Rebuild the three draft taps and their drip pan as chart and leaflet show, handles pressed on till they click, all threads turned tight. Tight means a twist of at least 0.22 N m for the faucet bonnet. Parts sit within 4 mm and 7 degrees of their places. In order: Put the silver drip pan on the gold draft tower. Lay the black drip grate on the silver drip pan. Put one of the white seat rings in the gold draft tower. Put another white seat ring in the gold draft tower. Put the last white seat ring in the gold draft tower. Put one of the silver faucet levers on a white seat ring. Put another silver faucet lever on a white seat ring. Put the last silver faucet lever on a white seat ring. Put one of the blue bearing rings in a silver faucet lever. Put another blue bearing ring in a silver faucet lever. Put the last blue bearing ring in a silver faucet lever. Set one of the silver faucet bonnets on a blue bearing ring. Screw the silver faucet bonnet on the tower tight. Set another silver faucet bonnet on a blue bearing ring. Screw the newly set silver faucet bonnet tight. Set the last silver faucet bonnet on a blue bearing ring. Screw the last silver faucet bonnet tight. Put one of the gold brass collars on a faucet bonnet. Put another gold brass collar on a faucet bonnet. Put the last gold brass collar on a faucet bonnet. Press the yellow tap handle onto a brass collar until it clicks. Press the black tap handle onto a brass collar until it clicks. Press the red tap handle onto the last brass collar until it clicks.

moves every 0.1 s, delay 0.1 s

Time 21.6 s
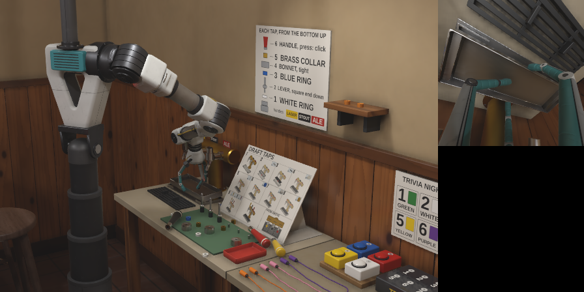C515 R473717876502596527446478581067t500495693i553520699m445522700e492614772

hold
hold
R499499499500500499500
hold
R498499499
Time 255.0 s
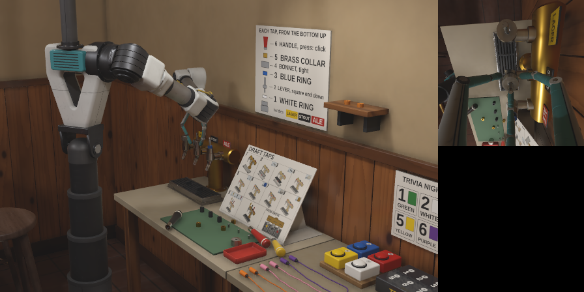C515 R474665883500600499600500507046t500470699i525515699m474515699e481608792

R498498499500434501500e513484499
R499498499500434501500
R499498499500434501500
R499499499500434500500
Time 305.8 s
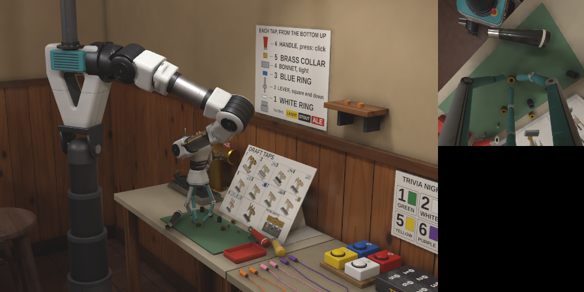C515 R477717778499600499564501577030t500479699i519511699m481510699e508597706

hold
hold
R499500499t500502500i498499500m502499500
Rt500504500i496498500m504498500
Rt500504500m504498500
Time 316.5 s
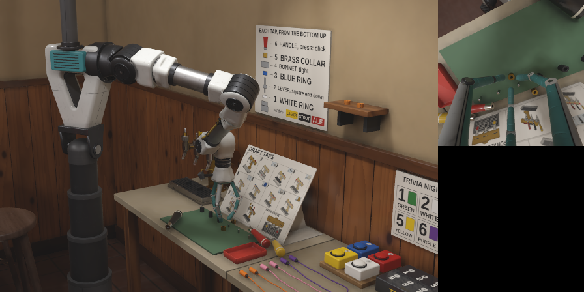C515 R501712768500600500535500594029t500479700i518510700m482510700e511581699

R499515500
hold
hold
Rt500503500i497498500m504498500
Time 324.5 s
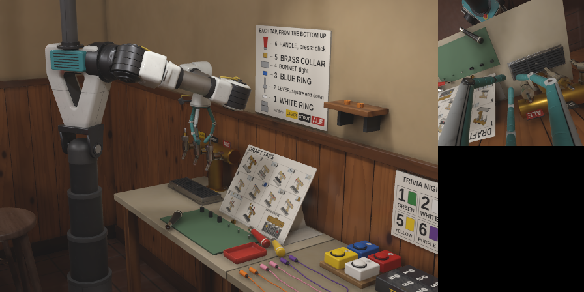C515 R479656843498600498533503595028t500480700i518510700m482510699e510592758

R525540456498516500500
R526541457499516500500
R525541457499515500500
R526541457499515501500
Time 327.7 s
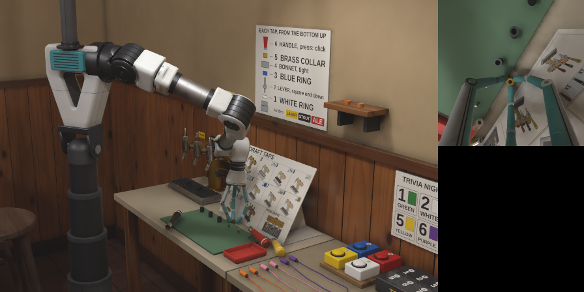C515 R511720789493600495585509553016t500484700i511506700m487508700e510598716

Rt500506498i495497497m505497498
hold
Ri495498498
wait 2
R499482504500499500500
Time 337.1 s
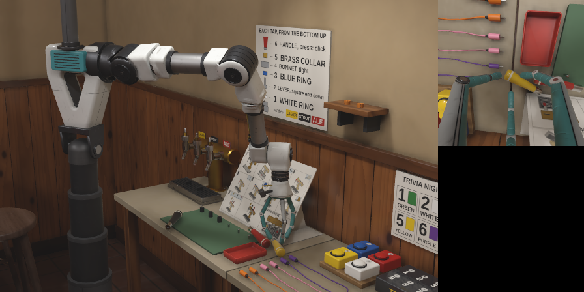C515 R548708716501600493489507599050t500469700i527515700m473516699e509557688

R497499501
hold
hold
hold
R499515499500501500500
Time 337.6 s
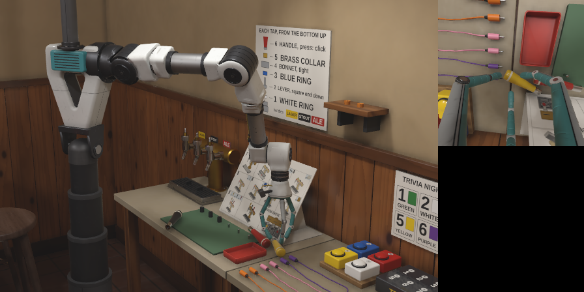C515 R548708716501600493489507599050t500469700i527515700m473516699e509557688

R500530498
R500535497
R500528498
R499516499
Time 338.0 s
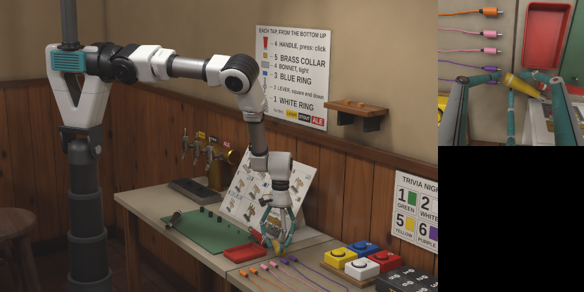C515 R548717715500600493490507599050t500469700i527515700m473516699e510563690

hold
hold
Rt500503500i497499500m502498500
Rt500506500i495497500m504497500
hold
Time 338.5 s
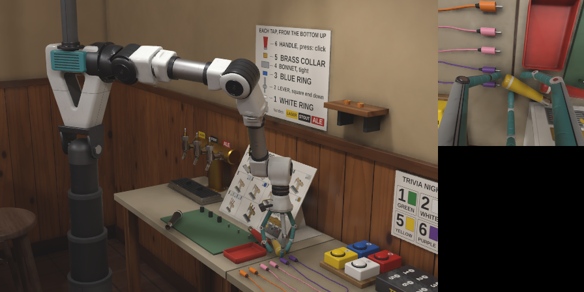C515 R548720715500600493490507599049t500469700i527515700m473516699e510567692

Rt500506500i495497500m504498500
Rt500506500i495497500m504498500
Rt500506500i495497500m504498500
Rt500501500i495497500m501500500
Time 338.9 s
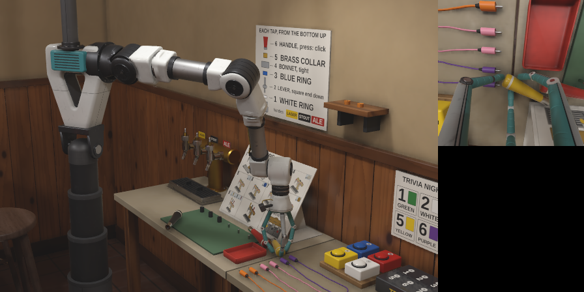C515 R548720715500600493490507599035t500477700i521512700m478513700e510567692

Rt500504498i495497498m505497498
Rt500508497i490494496m511494497
Rt500511497i488493495m513493496
Rt500508498i490495497m510494497
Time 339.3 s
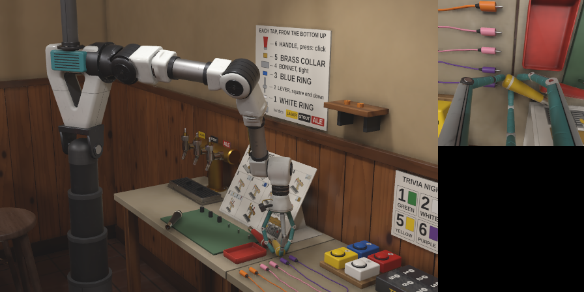C515 R548720715500600493490507599032t500479699i519511699m479512699e510567692

hold
Rm510494497
Ri489494497m511494497
Ri489494496
Rt500508498
Ri488494496
Rm512493496
hold
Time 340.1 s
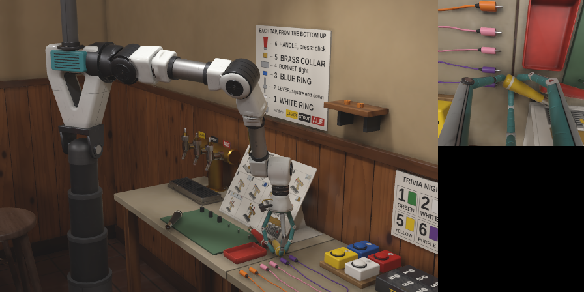C515 R548720715500600493490507599031t500480699i519511699m479512699e510567692

R497490502t500514496i481489493m520489493
R496476506500499499500t500521493i472484489m528484489
R493465518498496496500t500522492i471484487m529484488
R486462536497492492500i470484487m530483488
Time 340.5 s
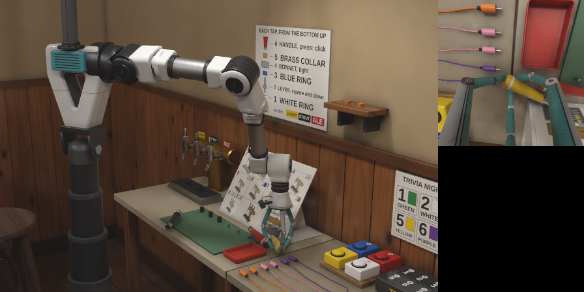C515 R548716716501600493489507599029t500481699i518511699m480511699e510564691

R481464551496488488500t500522492i469483486m532483486
R478466560495486486500t500521493i469482486
R478467563495485485500
R478468564495485485500
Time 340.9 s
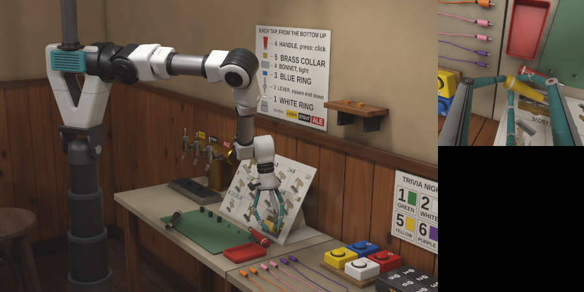C515 R543704733516598488477515596029t500482698i518511699m480512699e509559689

R479468563496485485500
R479468562496485485500
R478468561495485485500
R478469561495485485500e507534526
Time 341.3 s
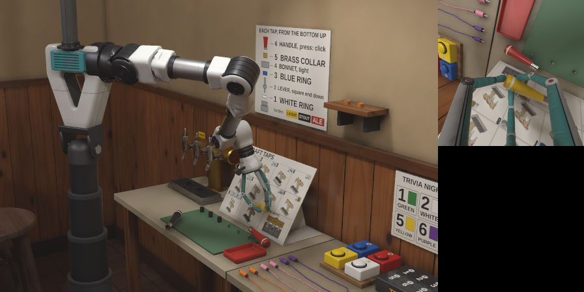C515 R538693755535593488463526590029t500482698i518511699m480512699e511565693

R479469562495485485500e506538531
R479469562495485485500e505539536
R478469561495485485500i468483485
R478469560495485485500
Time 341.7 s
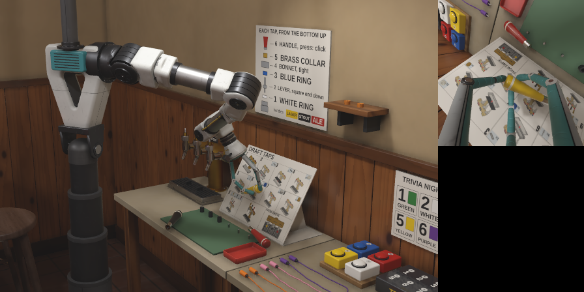C515 R532682776552585490454538580029t500482698i518511699m480512699e513578703

R479469560495486485500
R479469560495486485500
R479470560495485485500
R479470559495485485500t500520493i467484485
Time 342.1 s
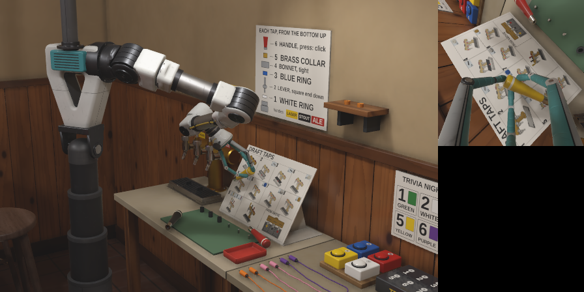C515 R526671798567574495448551569029t500482698i518511699m480512699e513592719

R479470559495485485500e492520553
R479470559495485484500e491515554
R479470560495485484500
R479470559495485485500
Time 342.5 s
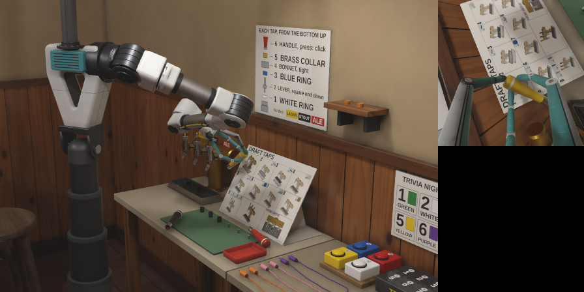C515 R521661819579561504447565555029t500482698i518511699m480512699e510601738

R480469559495485485500
R480470559495485485500
R480470559495485485500
R480470559495485485500t500520494m533483486
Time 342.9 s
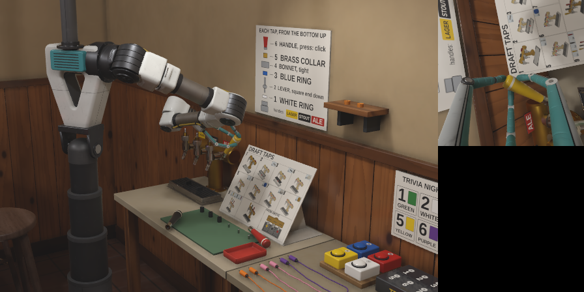C515 R515650840587547515451577542029t500482698i518511699m480512699e506603756

R478470558495484485500e489487542
R475471556495484485500
R470473554495484485500
R464476552495484485500
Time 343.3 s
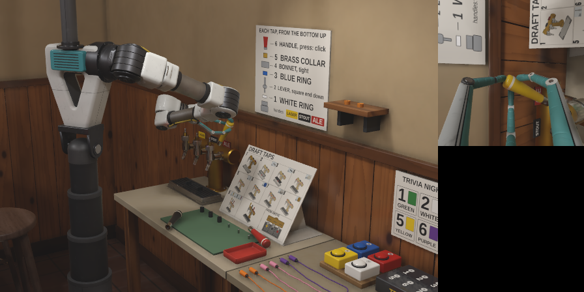C515 R508639861590533529460587528029t500482698i518511699m480512699e501600772

R457480549495484485500
R450483545495484485500e478492537
R446485541495484485500e476491536
R445486539495484485500m533484486e475491535
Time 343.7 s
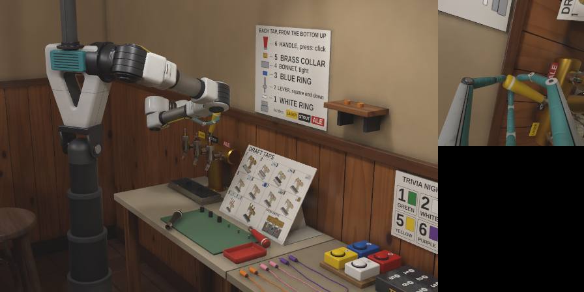C515 R493632879588519544472595516029t500482698i518511699m480512699e494598785

R444487538495485485500e473492533
R444487538495485486500e473491531
R444487538495485486500e473490529
R444487538495484486500e473488528
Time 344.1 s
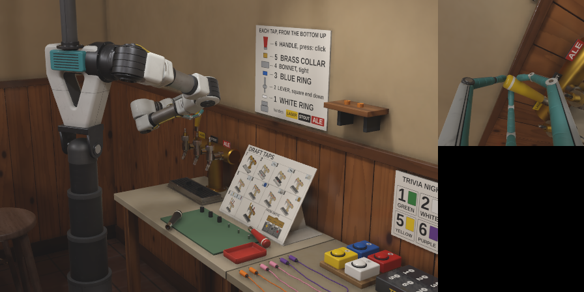C515 R474627894581507558487599506029t500482698i518511699m480512699e484595798

R454490531495487488500
R472492519497492492500
R488496507
hold
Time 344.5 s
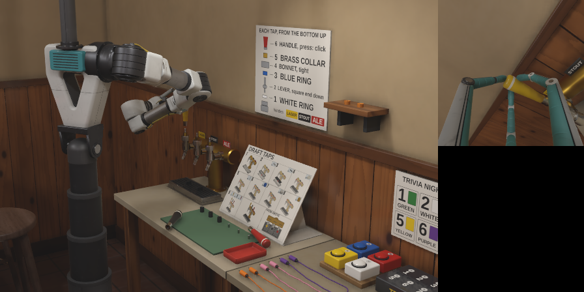C515 R460624905573500568500600500029t500482698i518511699m480512699e475592806

hold
hold
Rt500519494i467484485m534484486
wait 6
R499503499
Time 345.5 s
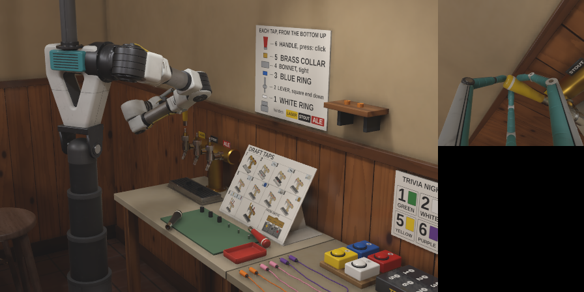C515 R460624905573500569500600500029t500482698i518511699m480512699e476591806

R499507499
R499509499
R499508499
R498508499t500518494i466485485m534485485
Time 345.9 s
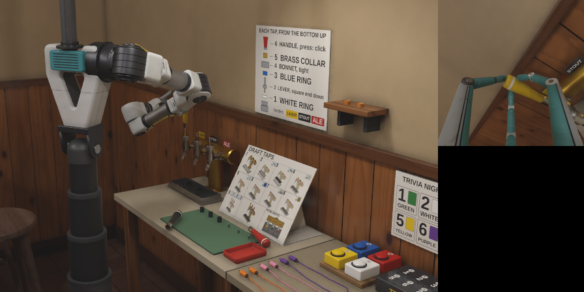C515 R460626905573500569500600500029t500482698i518511699m480512699e475592806

R498508499
hold
hold
hold
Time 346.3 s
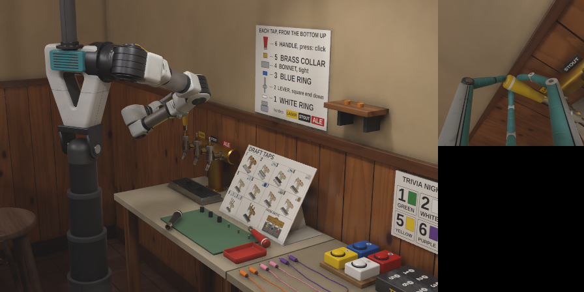C515 R460629905573500569500600500029t500482698i518511699m480512699e474594806

hold
R499504499
R499510499
R498515499
R498516500
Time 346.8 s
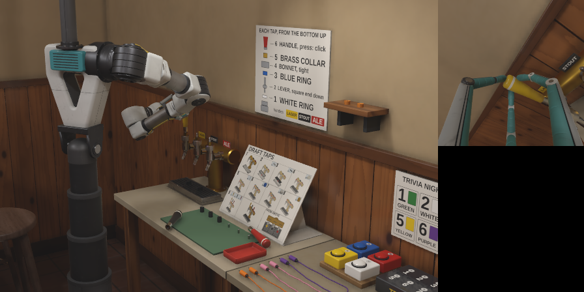C515 R460631905573500569500600500029t500482698i518511699m480512699e474595806

R498517499
R498520499
R498519499
R498515500t500529490i470487487m530488488
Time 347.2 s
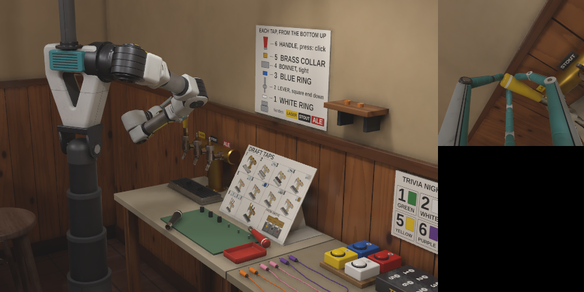C515 R460634905573498568501600502030t500474700i518505698m480506698e472598806

R498506499
R498498499
R498491499
R498487499e507490500
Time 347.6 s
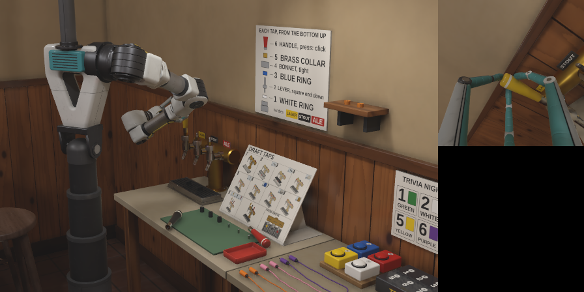C515 R460634905573499568501600501030t500475699i518504698m480506698e472598805

R498488499t500526492i469485486m531486487e505490501
Rt500522493i469481485m531482486
hold
hold
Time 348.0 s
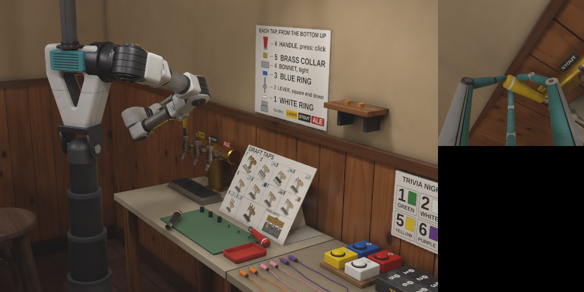C515 R460632905573501569500600499028t500482698i518511699m480511698e474595806

R498495499t500510497i484489494m516490494
R498497499t500499500i500500501m500500501
R498499499t500498500i501501500m499500500
R496501497t500496501i501501500m499501500
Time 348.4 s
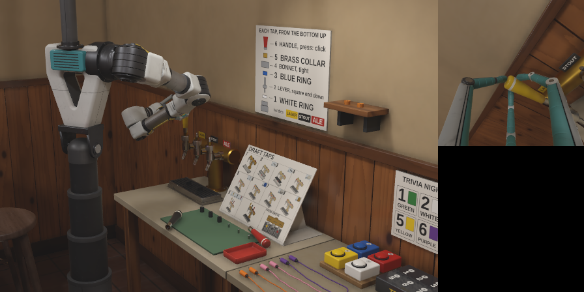C515 R460631905573500569500600500030t500483697i520511700m479512699e474595806

R488502489t500496500i501501499m499501499
R479503479499499501500t500499500i499500499m501500499
R477510465495498503500t500494500i504503500m496502500
R483518454489497506500t500491501i506503500
